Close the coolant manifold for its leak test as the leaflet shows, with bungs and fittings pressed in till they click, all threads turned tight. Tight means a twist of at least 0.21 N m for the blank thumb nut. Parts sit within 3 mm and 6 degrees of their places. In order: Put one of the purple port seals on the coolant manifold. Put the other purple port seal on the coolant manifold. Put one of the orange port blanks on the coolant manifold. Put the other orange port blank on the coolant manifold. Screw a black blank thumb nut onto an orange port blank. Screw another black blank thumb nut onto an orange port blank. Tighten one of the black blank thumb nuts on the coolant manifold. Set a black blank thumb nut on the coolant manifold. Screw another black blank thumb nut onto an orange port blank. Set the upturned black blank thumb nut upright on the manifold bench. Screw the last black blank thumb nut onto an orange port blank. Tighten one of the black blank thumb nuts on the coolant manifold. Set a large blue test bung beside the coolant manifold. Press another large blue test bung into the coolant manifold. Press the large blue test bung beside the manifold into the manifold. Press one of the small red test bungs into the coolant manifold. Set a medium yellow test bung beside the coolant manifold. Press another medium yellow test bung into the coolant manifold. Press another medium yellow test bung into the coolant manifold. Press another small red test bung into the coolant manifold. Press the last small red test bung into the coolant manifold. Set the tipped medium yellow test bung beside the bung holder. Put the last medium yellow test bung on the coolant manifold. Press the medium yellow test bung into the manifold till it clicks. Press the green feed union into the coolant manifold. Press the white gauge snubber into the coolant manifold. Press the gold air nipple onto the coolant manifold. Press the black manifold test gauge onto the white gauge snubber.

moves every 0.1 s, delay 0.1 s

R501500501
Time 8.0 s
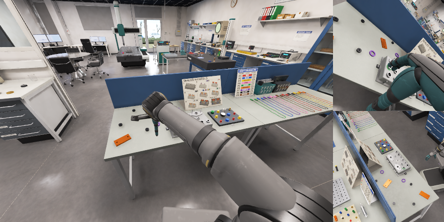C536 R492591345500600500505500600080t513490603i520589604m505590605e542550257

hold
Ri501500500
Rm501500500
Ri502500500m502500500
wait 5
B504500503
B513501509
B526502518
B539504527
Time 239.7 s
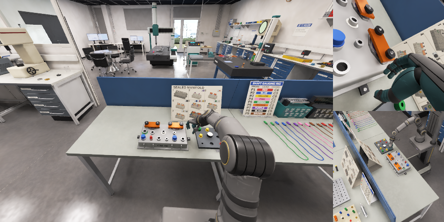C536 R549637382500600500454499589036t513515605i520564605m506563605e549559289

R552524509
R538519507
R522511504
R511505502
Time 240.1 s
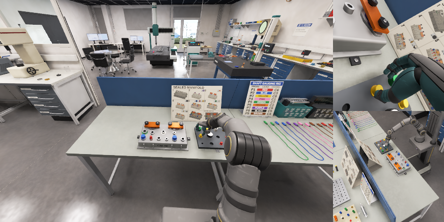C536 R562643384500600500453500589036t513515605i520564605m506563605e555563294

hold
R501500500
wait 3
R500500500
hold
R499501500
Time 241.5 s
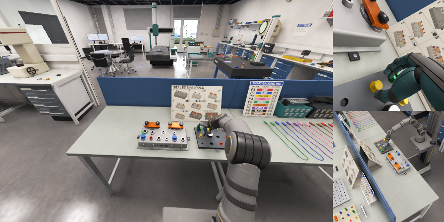C536 R563644385500600500454500589036t513515605i520564605m506563605e556565295

R500517500t500506500i500495500m500495500
R500516500t500505500i500495500m500495500
R500512500t500505500i500495500m500495500
R501507500t500504500i500495500m500495500
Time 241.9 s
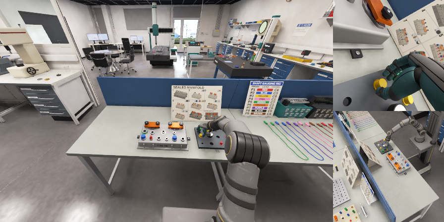C536 R563648385500600500454500589023t513522605i520557605m506557605e557566296

Rt500504500i500495500m500495500
Rt500505500i500495500m500495500
Rt500501500i500499500m500499500
Rt500507498i500497499m500498499
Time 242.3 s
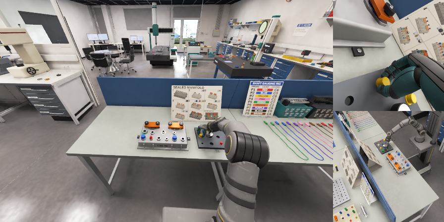C536 R564650385500600501454500589015t513525605i520552606m506553606e557566297

R500501500t501513496i499495498m499495497
Rt501516494i499493497m499493496
Rt501515495
Rt501515495i499492497m500492497
hold
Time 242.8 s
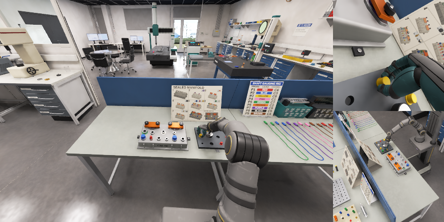C536 R564650385500600500454500589012t513527604i520552605m505552605e557566297

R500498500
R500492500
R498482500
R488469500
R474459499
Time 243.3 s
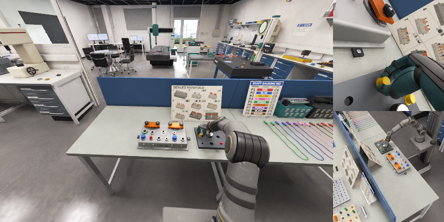C536 R563648385500600500454500589012t513527604i521551605m505552605e557566296

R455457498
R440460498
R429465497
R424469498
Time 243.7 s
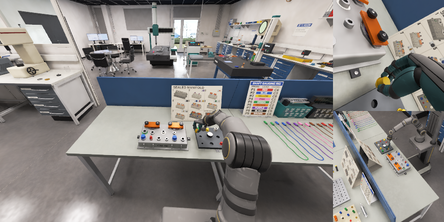C536 R552636384500600501454500589012t513527604i521551605m505552605e551561291

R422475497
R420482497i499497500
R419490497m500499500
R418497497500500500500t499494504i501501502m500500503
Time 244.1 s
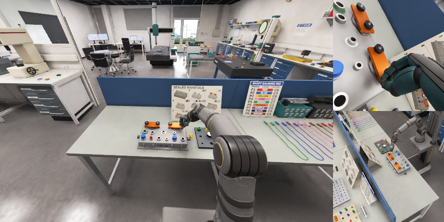C536 R527627383500600500454500589000t514538601i519546603m505545602e542557287

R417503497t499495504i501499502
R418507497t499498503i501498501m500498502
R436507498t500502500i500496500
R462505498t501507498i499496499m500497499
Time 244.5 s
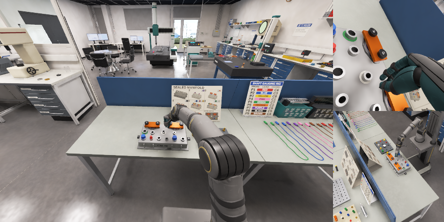C536 R501627382501600500454500589000t513533605i520546606m505545605e533559287

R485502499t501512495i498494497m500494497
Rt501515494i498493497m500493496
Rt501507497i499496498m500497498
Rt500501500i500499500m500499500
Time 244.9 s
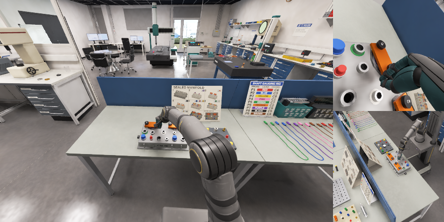C536 R491628382500600500454500589000t513538603i520543605m506542605e529560288

R506499500t500499500i499500500m500501500
R515497499500501500500t500492501i501507501m500508501
R531495498500502500500t500483501i501517501m500516501
R551493497500503500500t500480500i500515500m500519500
